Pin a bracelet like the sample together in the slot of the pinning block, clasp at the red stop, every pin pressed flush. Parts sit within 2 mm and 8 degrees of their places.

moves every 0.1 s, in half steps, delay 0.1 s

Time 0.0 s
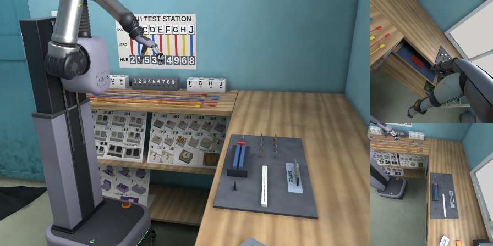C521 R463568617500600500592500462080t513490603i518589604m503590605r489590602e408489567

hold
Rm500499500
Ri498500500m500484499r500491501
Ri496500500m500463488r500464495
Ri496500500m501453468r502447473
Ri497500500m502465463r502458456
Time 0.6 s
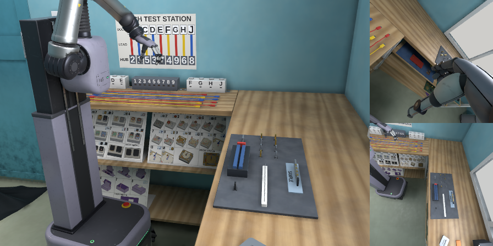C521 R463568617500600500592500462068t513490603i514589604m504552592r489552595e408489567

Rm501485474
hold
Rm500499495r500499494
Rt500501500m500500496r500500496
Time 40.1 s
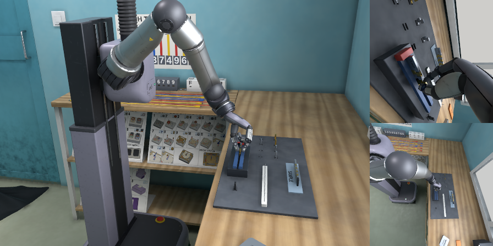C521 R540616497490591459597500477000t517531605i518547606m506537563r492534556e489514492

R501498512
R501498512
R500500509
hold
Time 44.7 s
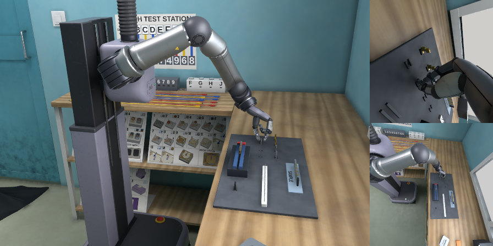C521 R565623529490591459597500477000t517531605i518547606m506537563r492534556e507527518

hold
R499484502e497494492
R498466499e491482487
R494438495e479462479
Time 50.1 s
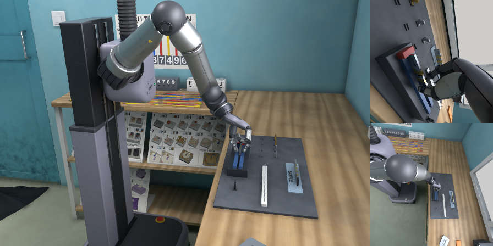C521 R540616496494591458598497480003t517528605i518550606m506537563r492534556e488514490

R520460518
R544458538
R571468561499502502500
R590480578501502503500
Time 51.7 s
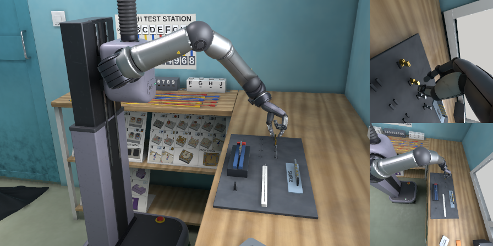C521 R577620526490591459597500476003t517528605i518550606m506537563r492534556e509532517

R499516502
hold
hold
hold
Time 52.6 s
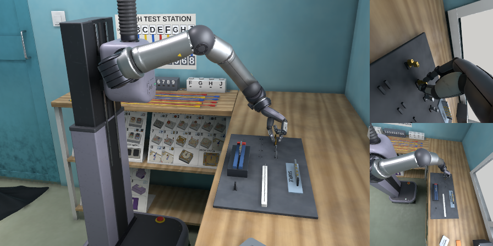C521 R577623526490591459597500476000t517531605i518547606m506537563r492534556e510534518

hold
hold
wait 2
R497486501
R498468499
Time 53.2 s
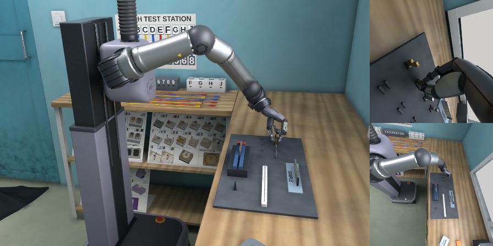C521 R577622526490591459597500476000t517531605i518547606m506537563r492534556e510533518

R495440498e484464482
R485422489
R462422467
R435436444
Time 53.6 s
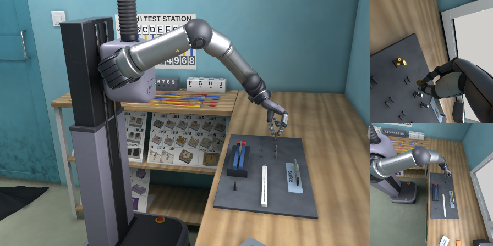C521 R575612524490591459597500477000t517531605i518547606m506537563r492534556e506526514

R416460424e442430434
R403478414e438440430
R398492410e437450427
R398496410e436458429
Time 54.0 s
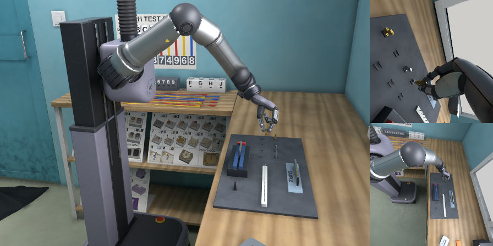C521 R561607511491591459597499477000t517531605i518547606m506537563r492534556e496515503

R401498413e434466433
R408500418e435472435
R418504430e442482443
R433506441
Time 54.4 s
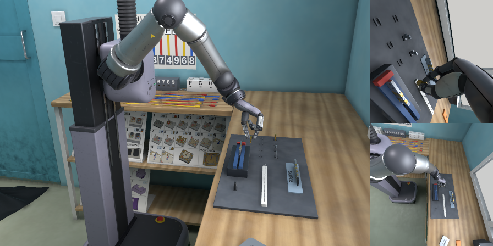C521 R546607498491591459597499477000t517531605i518547606m506537563r492534556e486510493

R451510458
R468512474
R482510487
R491506496
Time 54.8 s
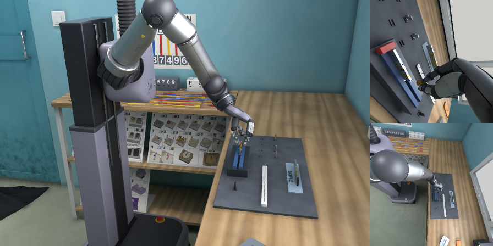C521 R539609492490591459597500477000t517531605i518547606m506537563r492534556e482510488

hold
hold
hold
R499506502
R500512500
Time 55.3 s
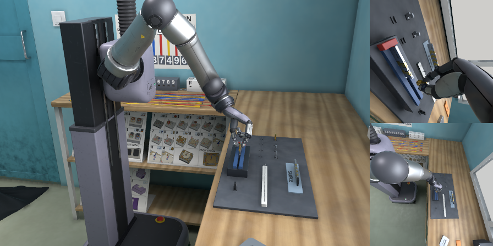C521 R539610492490591459597500476000t517531605i518547606m506537563r492534556e482510488

R500520500
R500524500
R499524502
R501522503
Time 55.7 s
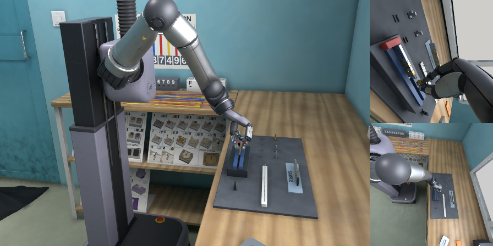C521 R539613491490591459597500476000t517531605i518547606m506537563r492534556e484513487

R501516503
R500510504
R499504506
R500502509
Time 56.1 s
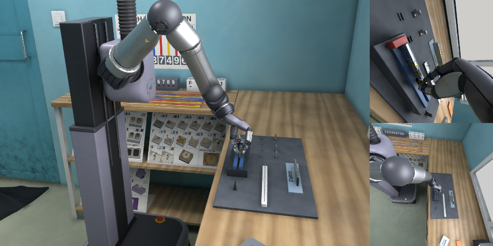C521 R539616492490591459597500476000t517531605i518547606m506537563r492534556e486514487

R502500510
R501500512
R503498512
R501498512
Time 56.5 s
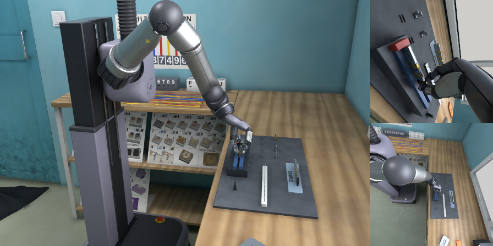C521 R539616493490591459597500476000t517531605i518547606m506537563r492534556e487514488

hold
R500500504
hold
hold
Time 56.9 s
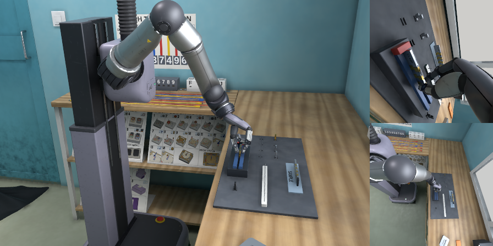C521 R539616494490591459597500476000t517531605i518547606m506537563r492534556e487514489

R499500502
hold
R499500502
hold
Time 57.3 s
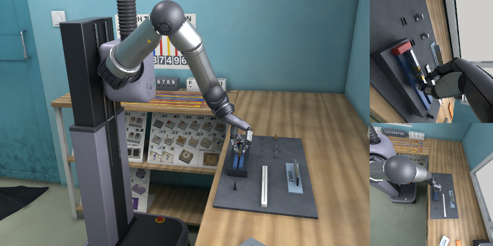C521 R539616494490591459597500476000t517531605i518547606m506537563r492534556e487515488

hold
Rt500497500i500503500
hold
hold
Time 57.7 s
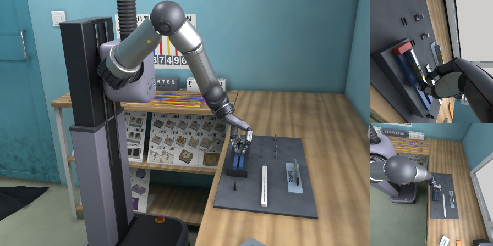C521 R539616494490591459597500476001t517529605i518549606m506537563r492534556e487515488

hold
hold
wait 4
R499486502
R504472502
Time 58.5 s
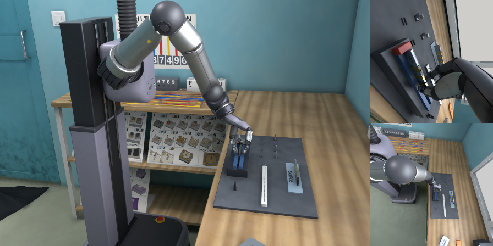C521 R539616494490591459597500476003t517528605i518550606m506537563r492534556e487514489

R523460508
R547458517
R580468528
R603480534
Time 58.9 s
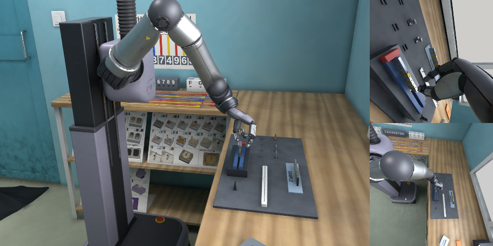C521 R546610496490591459597500476003t517528605i518550606m506537563r492534556e487512492

R613492536
R611500535
R598512531
R582526527
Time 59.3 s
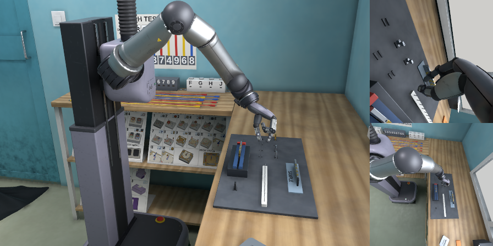C521 R563610501489591459597500476003t517528605i518550606m506537563r492534556e496517499

R557540519e544554520
R535550514
R516552507
R507546503
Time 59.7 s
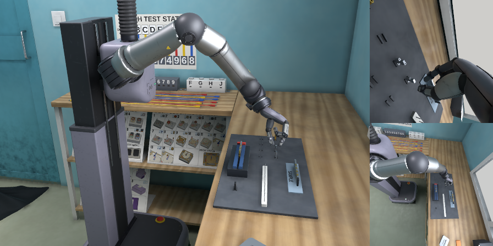C521 R571617503490591459597500476003t517528605i518550606m506537563r492534556e503525502

R502536501
R499526502
R499514502
hold
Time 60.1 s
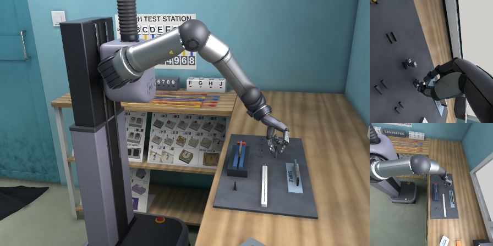C521 R571622503490591459597500476003t517528605i518550606m506537563r492534556e505529503

R497502501
hold
hold
R499498502
Rt500503500i500496500
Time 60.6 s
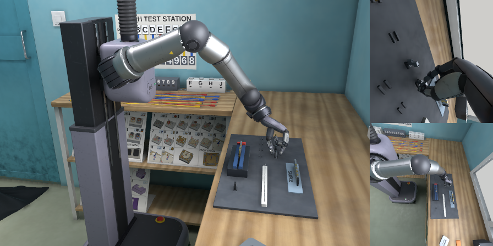C521 R571623503490591459597500476003t517528605i518550606m506537563r492534556e505529503

hold
hold
Ri500499499
hold
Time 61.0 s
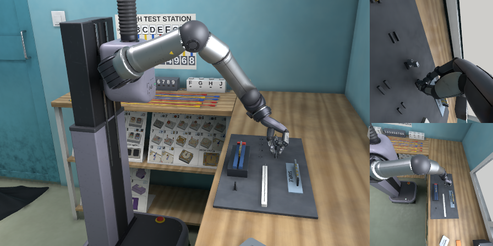C521 R571623503490591459597500476000t517530605i518547606m506537563r492534556e505529503

hold
hold
hold
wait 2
R499486502
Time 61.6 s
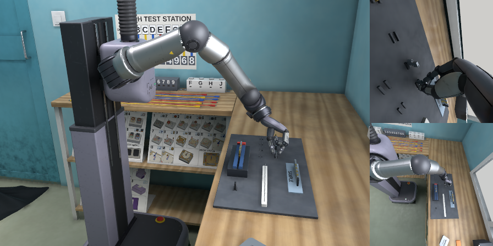C521 R571623503490591459597500476000t517530605i518547605m506537563r492534556e505529503

R499470502
R496446500
R488428497
R461424484e453440472
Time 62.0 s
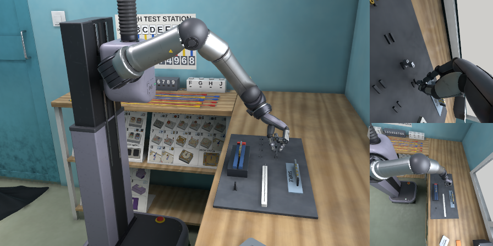C521 R571618503490591459597500477000t517530605i518547605m506537563r492534556e502524503

R433432474e439436459
R406454461
R391474455
R388490456
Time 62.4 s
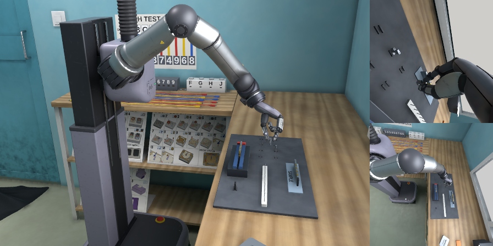C521 R561608498491591459597499477000t517530605i518547605m506537563r492534556e492514496

R394498458
R408502465
R425506472
R446510480
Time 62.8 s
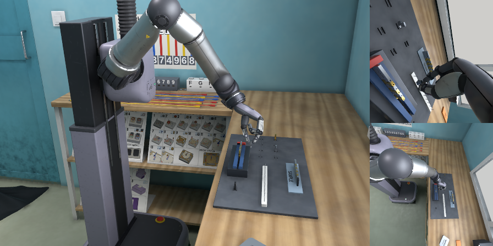C521 R544607492491591459597499477000t517530605i518547605m506537563r492534556e482510489

R464512488
R481510494
hold
hold
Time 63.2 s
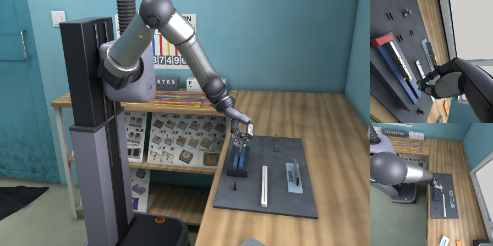C521 R539609489490591459597500477000t517530605i518547605m506537563r492534556e480510487

hold
hold
R499504502499502502500
R499512502501502503500
R499520502500504504500
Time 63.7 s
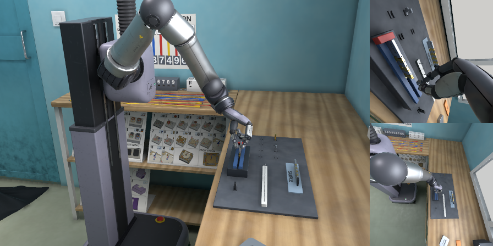C521 R538610489489591459597501476000t517530605i518547605m506537563r492534556e481510487

R501526503500504504500
R501524503
R501520503
R499514502
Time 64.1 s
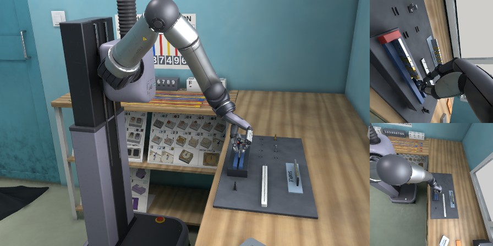C521 R538614489487590459597503474000t517530605i518547605m506537563r492534556e484513487

R499510502
R499506506
R500504509
R501500512
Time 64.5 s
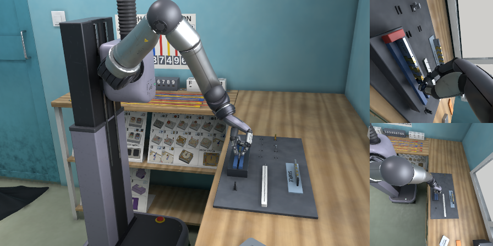C521 R538616490487590459597503474000t517530605i518547605m506537563r492534556e485514487

R501498512
R501498512
R501498512
hold
